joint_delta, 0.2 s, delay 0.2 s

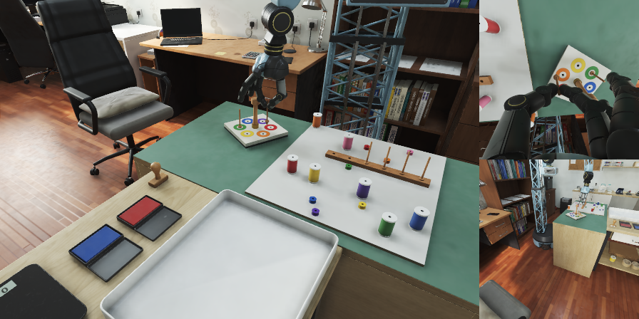R joints 18 56 -18 110 34 18 51, 547 -347 948, -4 -8 -100, -38 -92 9, 0, tips 0 -14 175, 30 95 176, 0 9 177, -30 94 176. Torso joints 758. Base. Camera 1555 -166 1390, -80 -23 -56, -26 96 -2

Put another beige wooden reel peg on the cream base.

R584543522444470490424500t500511495i500500500m500482491r500501500 B500500500
